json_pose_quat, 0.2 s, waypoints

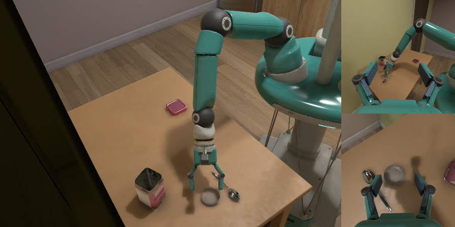R 634 -206 40, 52 30 -80, 50 -86 0, 79. L 403 71 395, 26 -96 -7, -97 -25 -7, 96. Camera 1114 51 890, -58 -44 -68, -53 84 -10
{"right": {"position": [0.634, -0.206, 0.040], "rotation": [0.080, -0.916, -0.248, -0.305], "gripper": 0.079}, "left": {"position": [0.403, 0.071, 0.395], "rotation": [0.396, 0.563, -0.466, 0.555], "gripper": 0.096}}

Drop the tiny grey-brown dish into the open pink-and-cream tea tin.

{"right": {"position": [0.632, -0.196, 0.041], "rotation": [0.081, -0.916, -0.248, -0.306]}, "left": {"position": [0.402, 0.071, 0.395]}}
